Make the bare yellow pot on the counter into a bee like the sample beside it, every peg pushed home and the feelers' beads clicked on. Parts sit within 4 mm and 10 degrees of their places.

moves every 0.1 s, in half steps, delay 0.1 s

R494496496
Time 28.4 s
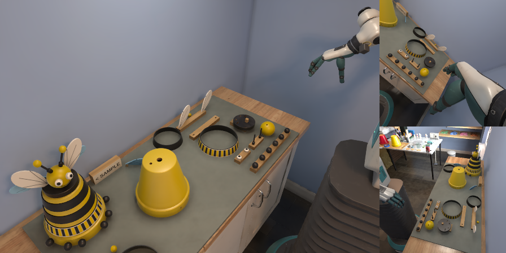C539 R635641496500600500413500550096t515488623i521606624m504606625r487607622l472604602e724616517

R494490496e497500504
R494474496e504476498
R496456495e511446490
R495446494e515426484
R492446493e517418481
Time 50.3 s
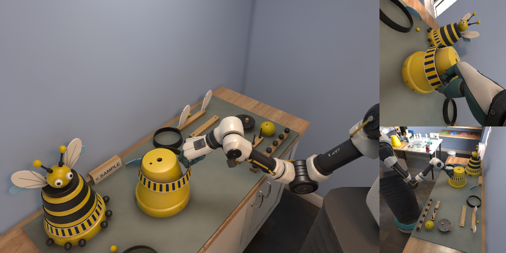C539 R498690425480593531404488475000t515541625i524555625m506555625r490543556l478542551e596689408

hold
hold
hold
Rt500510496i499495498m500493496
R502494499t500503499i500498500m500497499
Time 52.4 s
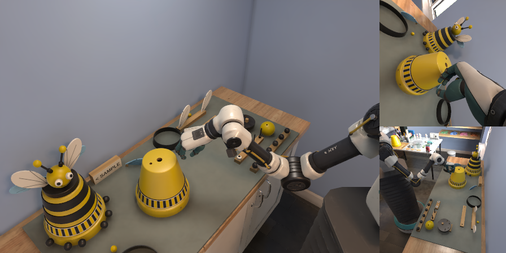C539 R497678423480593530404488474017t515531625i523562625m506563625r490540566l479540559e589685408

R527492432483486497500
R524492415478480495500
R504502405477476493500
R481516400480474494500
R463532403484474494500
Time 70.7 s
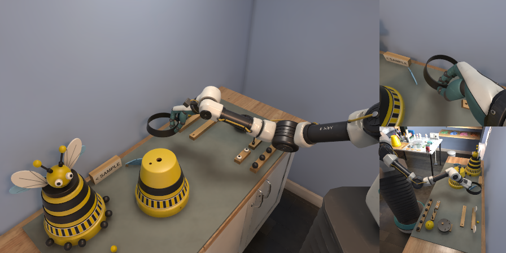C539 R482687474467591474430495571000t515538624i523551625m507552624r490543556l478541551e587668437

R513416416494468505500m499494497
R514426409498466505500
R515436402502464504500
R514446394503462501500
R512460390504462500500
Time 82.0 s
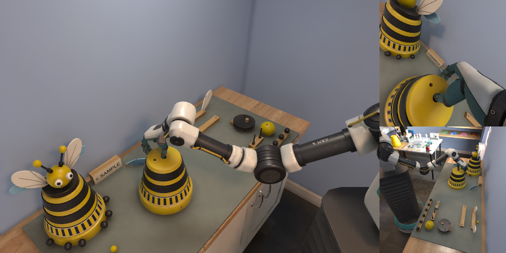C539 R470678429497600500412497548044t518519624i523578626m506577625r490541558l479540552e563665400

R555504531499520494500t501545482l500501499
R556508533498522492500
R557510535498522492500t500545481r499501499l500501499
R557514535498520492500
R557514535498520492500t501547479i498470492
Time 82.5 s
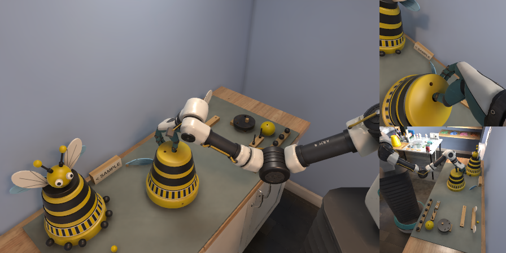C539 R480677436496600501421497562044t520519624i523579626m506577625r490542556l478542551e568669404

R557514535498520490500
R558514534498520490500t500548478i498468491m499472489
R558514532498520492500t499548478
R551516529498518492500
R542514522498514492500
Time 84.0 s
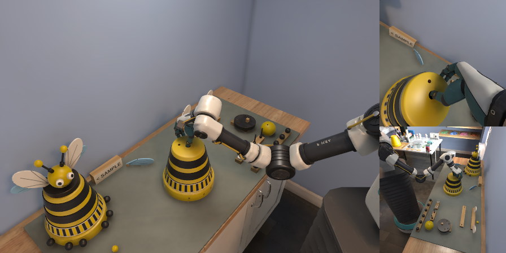C539 R495679447500600501437500578042t529520624i524579626m504574625r489543556l478542551e576675412

Rm501478492
Rt491543482i497472493m502478492
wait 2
R503496501t496529492i499482497m501485496
Rt498507499i500496500m500496499
R501498502t500499500i500502500m499502500
R501498502t500497500i500504500m499504500
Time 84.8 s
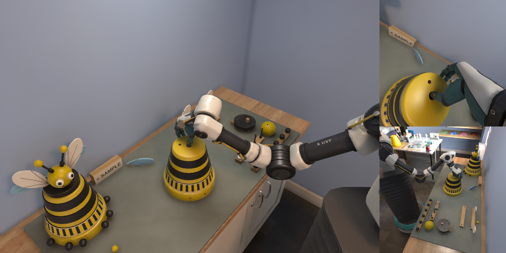C539 R495679447500600501437500578044t528518624i524579626m505574625r489543556l478542551e576674412

R501498502t498493499i500507499m500508500r500500501l500500501
R498494501t491489500i500511500m501510501r500500503l500499504
R500474500t488490500i500505500m501506500r500499503l501497504
R504454498t487492500i500498500m501503500r500498507l501499504
R505446497t485495500m501500500
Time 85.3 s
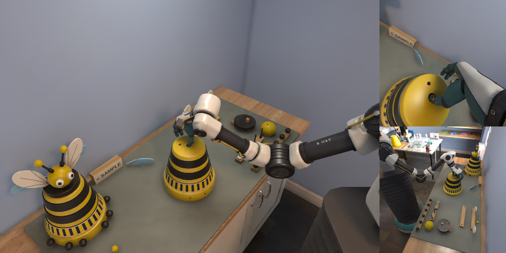C539 R494677448500600500437501578064t525508624i524589626m505584625r490542559l478540554e574672412

R505450497t487498500r500500504l500500502
R504468498t497503500r500500502l500500502
Rt503505500r500500502
Rl500500502
hold
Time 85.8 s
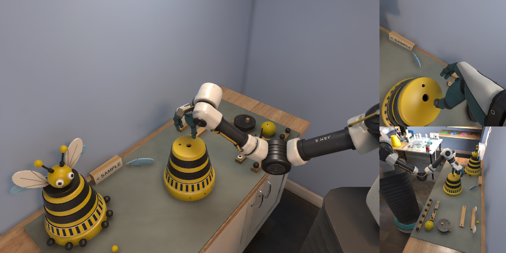C539 R495670448501600500437501577062t514508624i524584625m506584625r490540565l478540557e571670413

R501496497l501500501
hold
Rl501500501
Rl500499501
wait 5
Rt500499501i500503500
Rt500488501i500514498m500508499r500499505l501500501
Rt499473496i499531491m500523495r499509529l501500515
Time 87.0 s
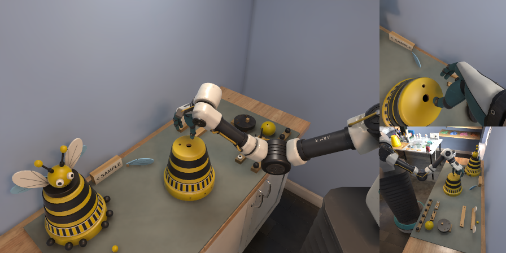C539 R494670448501600500437501577062t515508624i524586625m506585625r490540566l478539560e571670413

Rt500463486i497535486m499533490r495546548l497521541
Rt499467482i497530484m498537484r495577538l491560540
Rt499480486i498518489r499576512l490583509
Rt500492492l493566484
Rt501497497i500503498r502518492l498532479
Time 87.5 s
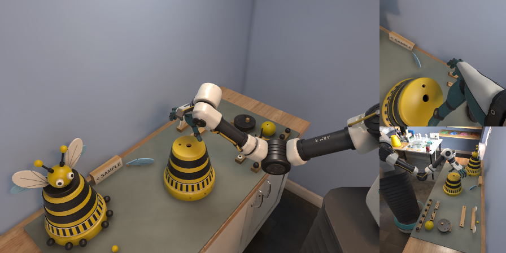C539 R494670448501600500437501577096t514465608i521629608m504629609r487621610l469616593e571670413

Rr501510494
R510496506500504500500t501507507i500488510m500489510r500499503l503493507
R523498525496510497500t500511509i500495504m500497502r500498503l502496505
R539498550494520496500t500515509i500491505m500495502r500494505l502496505
R552496573491528495500t500502501i500495503m500495503r500494504l501497503
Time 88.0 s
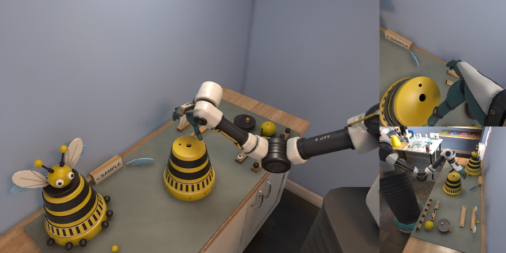C539 R498670453502600498442503582096t515474615i521622613m504625613r488624610l471619590e573669418

R561498586490534494500t500498499i500496503m500496504r500495504l501496504
R563500590492536493500r500496503
R564506589495536494500t500499500i500499501m500498502
R565512584495536494500t500502501
R566520582496538495500t500507503i500497502m500497501
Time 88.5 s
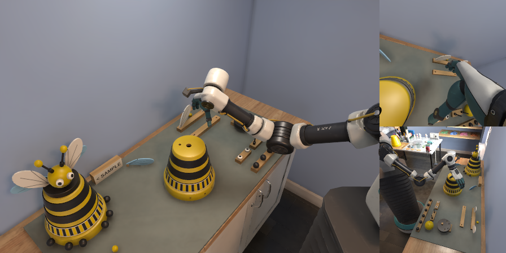C539 R514672476505599489470512595096t515473615i521618616m504619618r488619614l472615594e583665436

R566526579497538495500t501524508i500487505m500492502
R570532577500538496500t500504502i500498501m500498501
R569536576500538496500t500495498i500504498m500502500
R570542573500538496500i500508497
R571544570503536496500
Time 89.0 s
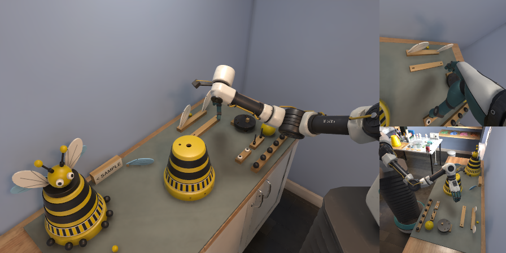C539 R531681496505599486504514599096t515478617i521617617m504618618r488619614l472615594e598661450

R574546567505536497500
R573546565505536497500
R575546564505538497500
R575546564508538498500
R575544560511536499500
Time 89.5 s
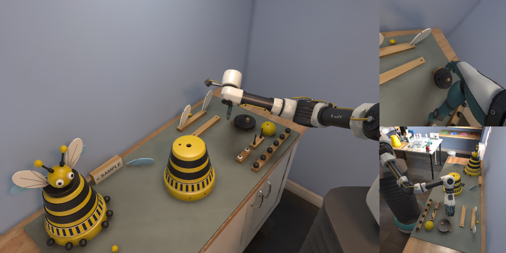C539 R548693511503599488533510594096t515476616i521618617m504618618r488619614l472615594e609657457

R574542558511536499500
R569538551511536499500
R558536543512532501500
R542534529512526501500
R525532515509520500500
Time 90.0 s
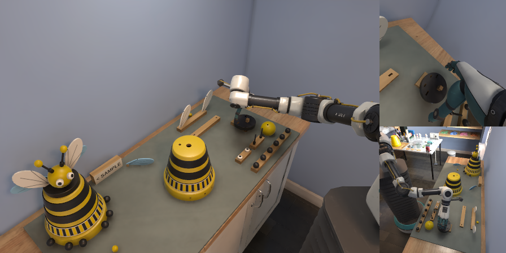C539 R565705526500600498561501579096t515476616i521618617m504618618r488619614l472615594e617655460

R511524504504512500500
hold
hold
hold
hold
hold
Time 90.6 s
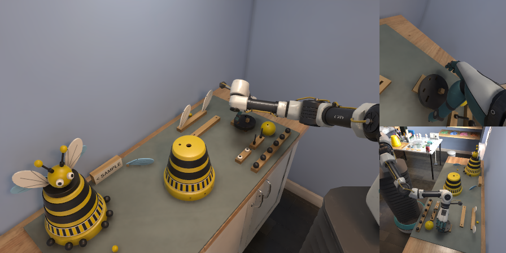C539 R566709527500600500565500576096t515476616i521618617m504618618r488619614l472615594e615658458

hold
R501518497
R500538496503500501500
R500546496
R501536497
R503532496
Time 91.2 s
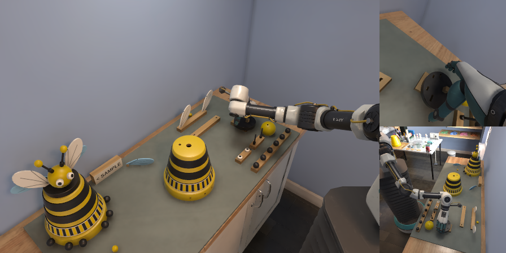C539 R566717527500600501565500576096t515476616i521618617m504618618r488619614l472615594e613662455

R503528496
R503516496
hold
R501496497
Rt500502502i500493504m500494504r500494504l500494504
Rt500511507i500487507m500488507r500488507l500489508
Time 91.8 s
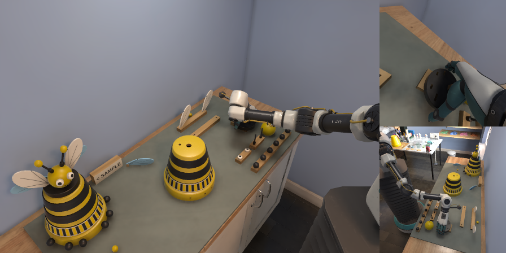C539 R566721527500600501565499576096t515476616i521618617m504618618r488619614l472615594e611664453

Ri500488507m500487506r500488507l500489508
Rt500510505i500489505m500487504r500488504l500490507
Rt500507503i500499500m500501500r500496501l500497502
Rt500517505i500494502m500500499
Rt501526506i500492502m500498500
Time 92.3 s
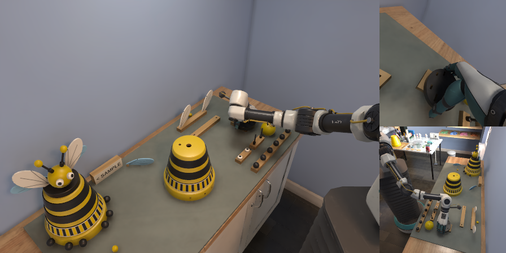C539 R566721527500600501565499576096t515483621i521608623m504608625r488604622l472602604e611664453

Rt501527506i499488503m500494501r500496501
Ri499487504m500492502r500494502l500501499
Ri499487504r500493502
hold
Rr501496501
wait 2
R503478496
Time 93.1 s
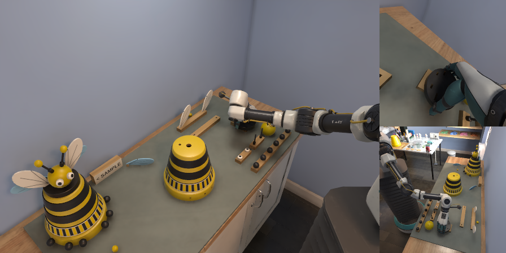C539 R566721527500600501565499576096t515486622i521608623m504608625r487604622l473599605e611664453

R501456497
R496432500500496500500
R488420497500490500500t499524505
R471404496501478502500
R455394495503470501500
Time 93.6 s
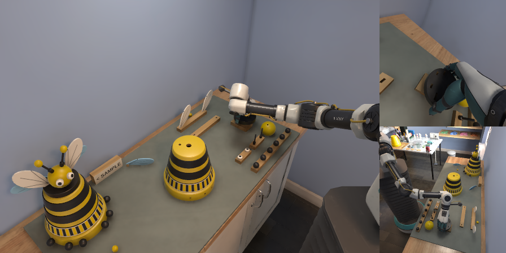C539 R565711527500600501563500578096t516486622i521608623m504608625r487605622l473599605e615660457

R448388494503464501500
R447390492503464501500
R450390488504464500500
R451392486504466500500
R456400486503470501500
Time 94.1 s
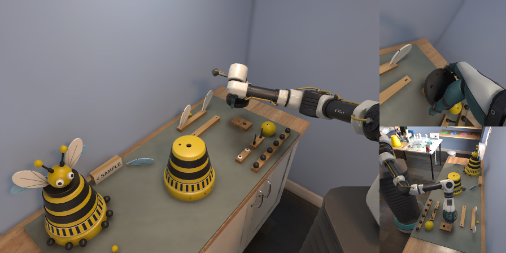C539 R552684526499600503537498593096t515486622i521608623m504608625r487605622l473599605e615649463

R463414487503476501500t498523504r501495501
R472434489503484501500
R480454492502492499500
R491474495
hold
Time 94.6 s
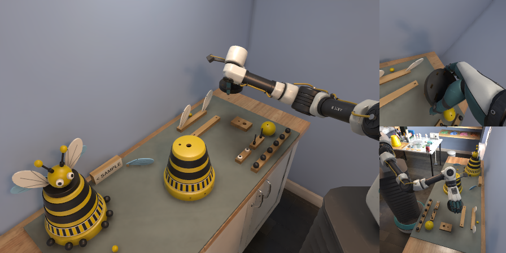C539 R543665524498600505520495598096t515487622i521608623m504608625r487605622l473600605e607647462

R503496496501500502500
hold
hold
hold
R501496497 B501502499
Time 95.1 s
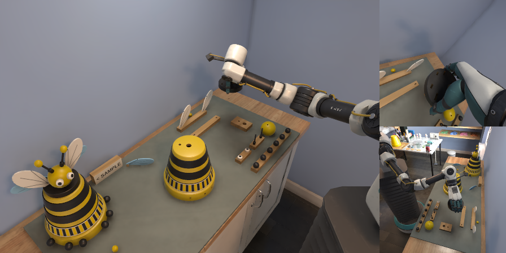C539 R543664524498600505519495598096t514487622i521608623m504608625r487605622l473600605e607647462

B504507497
B508514494
Rt500521505m501492501 B513521490
B517528487
B521535484
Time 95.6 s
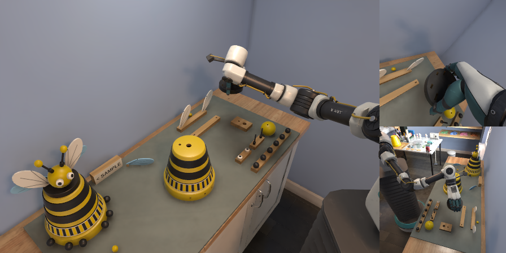C539 R543665521497600505521496598096t514486622i521608623m504608625r487605622l472600605e605647457

B524541481
B528545479
Rt501522502i500490503m499492501r500499500l500499500 B531550477
Rt501516500i500493502m499494500 B533553475
Rt500487498i501503499m499500500r499500499 B492486506
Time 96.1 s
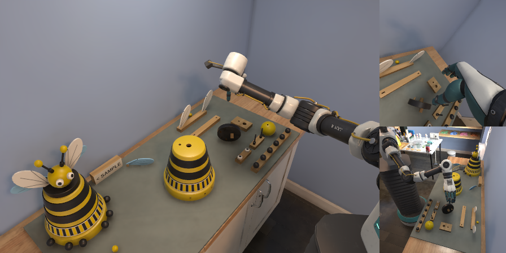C539 R542664504498600505528495596074t515509627i520596627m505599626r488600623l473599605e599647436

Rt500490499i500500499m500500499
Rt500502500i500496500m500497500
Rt501516500i500491501m500495500
R502502499
Rt500508499m500498500
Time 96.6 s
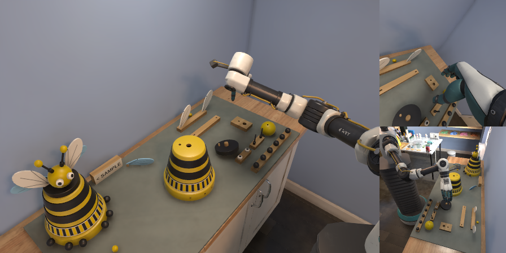C539 R547664508497600505527496596059t516517627i521588628m504593626r487600622l473596607e601647440

Rt500503499
R483472459
Rt500499500
hold
R513506514 B500498500
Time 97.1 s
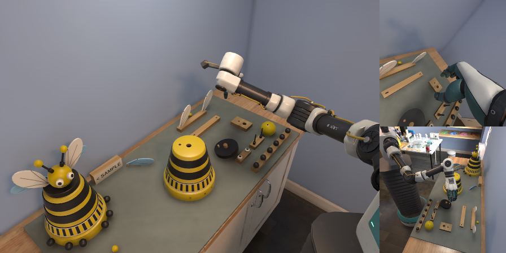C539 R540663504498600506527494596053t516521626i521586628m504592626r487600622l473596607e600647439

hold
hold
hold
hold
Rt499479498i500507498m500498500r500488500l499498501
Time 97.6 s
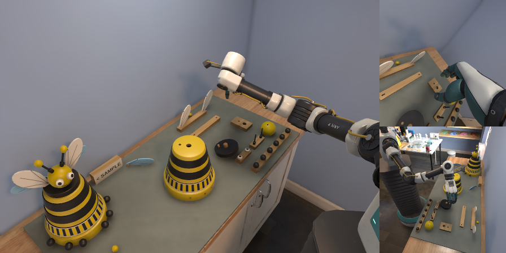C539 R540665508498600505527496596054t516520626i521586628m504592626r487600622l473596606e599648440

Rt499478498i500510498m500503500r500496500l499501500
Rt500477498i500513498m500507500r500502500l499504498
Rt500488499i500508499
hold
hold
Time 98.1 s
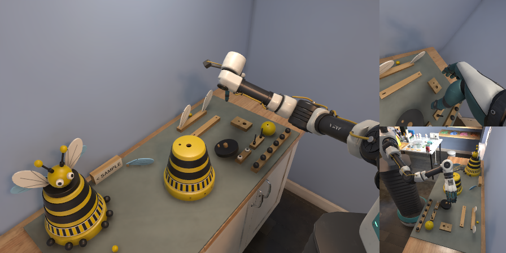C539 R541664507498600505527495596088t515496625i521598626m504598626r487598622l473597606e599648440

hold
hold
hold
hold
R500502482505502502500t500496499i500503500m500505500r500505500l499506497
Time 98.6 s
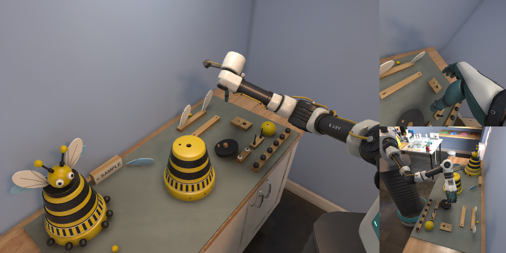C539 R540664507498600505527495596090t515494625i521599625m504599626r487599622l473597606e599648440

R499510465511504504500t500487494i500516493m500517494r500516494l499515491
R497526457515508508500t498483492i500518491m500519492r500517493l500514491
R494540459518512516500
R493552457521512521500i500506495r500506497l500505496
R494558454523512525500t502497498
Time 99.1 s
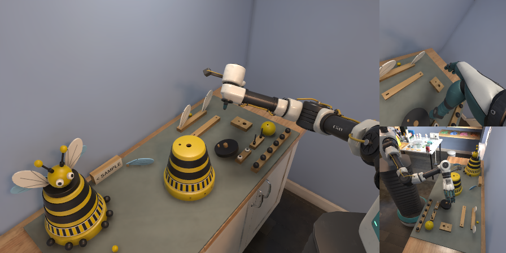C539 R539671499491598518534486593096t513478617i521617618m504618618r487617615l473609599e610650441

R499562452522510527500
R503568450519508531500l499504497
R511570448517506532500l499504497
R520574444515504533500l499504496
R530576442514500533500
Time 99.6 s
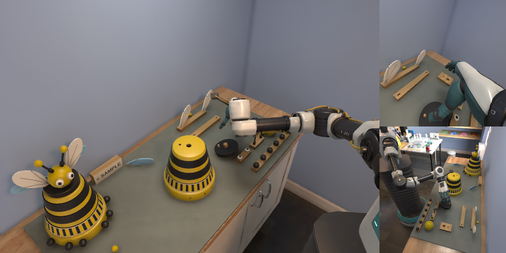C539 R539686489472589535544480587096t516476616i521618617m504619618r487618615l472613596e621654439

R538574440509498533500
R539566442504494531500
R534552451499494527500
R518542469496494520500
R503534488495496513500
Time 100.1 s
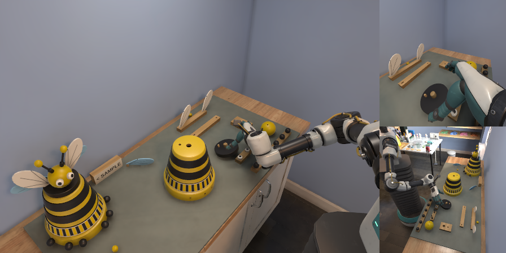C539 R547703475448576540547486587096t516476616i521618617m504619618r487618615l472613596e638656435

R495518498
hold
hold
R497498499500500500500
hold
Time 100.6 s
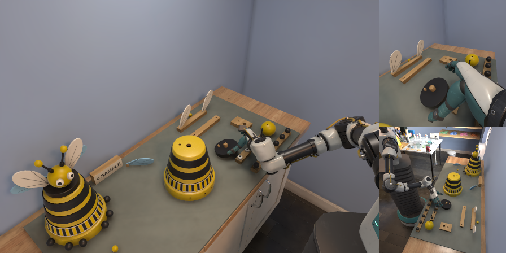C539 R547708474443573538546490588096t516476616i521618617m504619618r487618615l472613596e640659432

hold
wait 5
R495498498
hold
hold
hold
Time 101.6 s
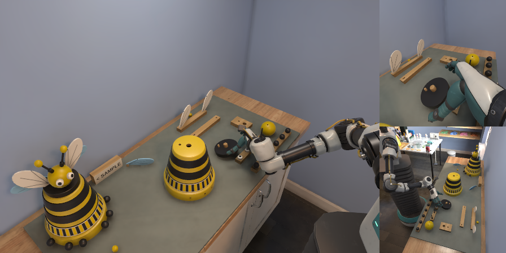C539 R546708474443573538546490588096t516476616i521618617m504619618r487618615l472613596e640660432

R493514503498500501500
R485532511496498502500
R483544515496498502500
R483544515497498504500
R481536511
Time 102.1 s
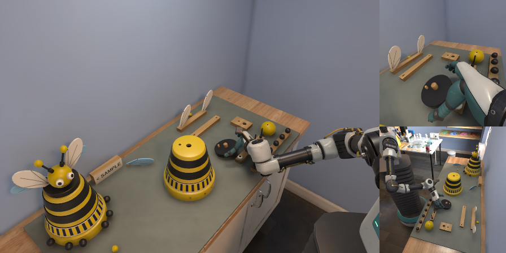C539 R543716477442573535545493589096t516476616i521618617m504619618r487618615l472613596e638670425

R480528509
R480522509
R484518508
R488510503
hold
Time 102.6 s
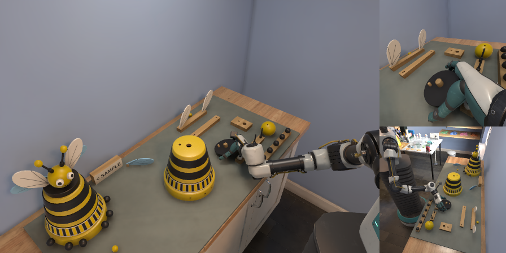C539 R539722480441573535545494589096t516476616i521618617m504619618r487618615l472613596e632677419

hold
Rt500502502i500494504m500494504r500494504l500491506
Rt500512507i500488507m500488507r500488507l500488508
Ri500488507m500488507r500487506
Rt500510505i500488505m500488504r500487503l500496503
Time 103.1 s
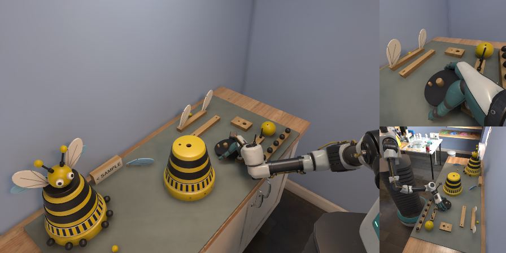C539 R539722480441573535545494589096t515483621i521611622m504609624r487608621l473600605e632677419

Ri500497501m500501499r500497501l499503498
Rt499515504i499493502m500499499
Rt499524506i499490503m501497500
Rt499525505i499487504m501493501
Rt499520504i499485504m501491502r500499500
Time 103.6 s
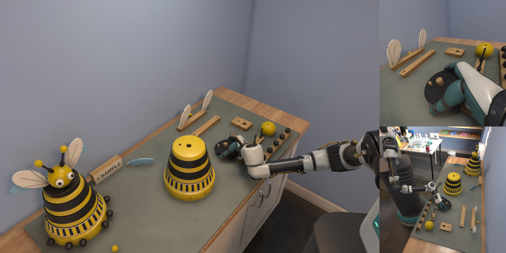C539 R539722479441573535545494589096t516489623i522610622m503610623r487605622l472603603e632677419

hold
Ri497487503m501488502r501496501
R500502500499500498500i496494502m502487502r502494501
hold
hold
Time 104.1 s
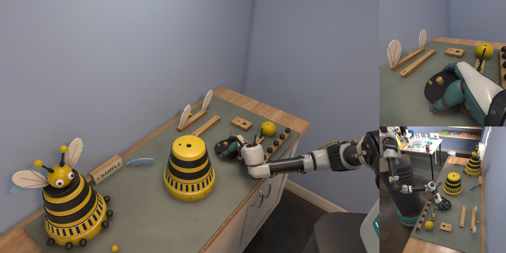C539 R539722479441573535545494589096t516492624i523603625m503611624r486604622l472603603e632677420

R498490501
R498478501t497515502i496496500
R497468499
R498466496
R500466496i497499500m502486502
